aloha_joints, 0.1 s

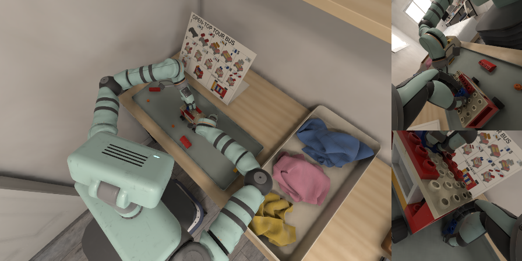R joints 99 21 -84 89 71 -81 103, 534 111 27, 0 0 -100, 94 33 0, 41, tips 13 13 104, 20 66 105, 5 66 105. L joints 63 72 -37 101 143 -92 -28, 495 227 119, 0 -3 -100, 6 100 -3, 11, tips 13 -28 104, 20 -52 105, 6 -51 105. Torso joints 154. Base. Camera 227 -146 897, 24 31 -92, 72 -69 -4
[1.098, 1.264, -0.654, 1.760, 2.493, -1.605, -0.485, 0.13, 0.013, -0.028, 0.104, 0.020, -0.052, 0.105, 0.006, -0.051, 0.105, 1.719, 0.373, -1.470, 1.551, 1.241, -1.408, 1.797, 0.50, 0.013, 0.013, 0.104, 0.020, 0.066, 0.105, 0.005, 0.066, 0.105, 0.154, 0.000, 0.000, 0.000]

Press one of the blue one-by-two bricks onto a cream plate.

[1.099, 1.265, -0.656, 1.760, 2.495, -1.609, -0.483, 0.14, 0.013, -0.027, 0.104, 0.020, -0.053, 0.105, 0.005, -0.052, 0.105, 1.720, 0.369, -1.473, 1.554, 1.238, -1.418, 1.810, 0.38, 0.013, 0.018, 0.104, 0.020, 0.061, 0.105, 0.005, 0.061, 0.105, 0.154, 0.000, 0.000, 0.000]
